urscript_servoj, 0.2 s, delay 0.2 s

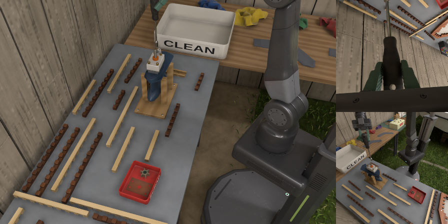R joints 5 25 54 46 86 110, 621 64 512, 26 69 -67, -93 37 2, 32. Torso joints 439. Base. Camera -104 866 1115, 43 -52 -74, -77 -64 0
servoj([0.0895, 0.4337, 0.9512, 0.7968, 1.4961, 1.9172])
rq_move(182)
set_torso([0.439])
set_base([0.000, 0.000, 0.0000])

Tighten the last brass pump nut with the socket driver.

servoj([0.1548, 0.6680, 0.5690, 0.8903, 1.8688, 1.7678])
rq_move(254)
